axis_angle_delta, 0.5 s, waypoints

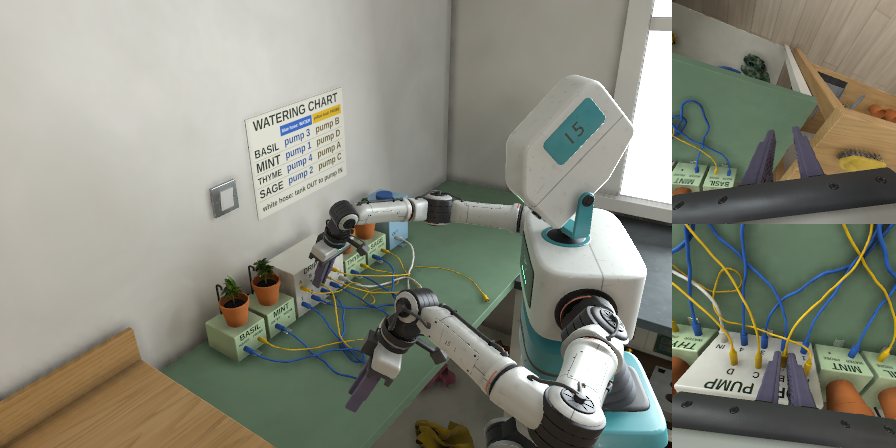R 681 -165 105, 36 -19 -91, 47 88 0, 11. L 497 330 155, 47 0 -88, 0 100 0, 29. Base. Camera 328 1155 955, 19 -88 -44, -98 -19 -6

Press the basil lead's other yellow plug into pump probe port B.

right position: 1.8 -0.9 0.0; rotation: -0.06 -1.00 -0.07 0.7; gripper: 0.0
base: 0.0 0.0 0.0
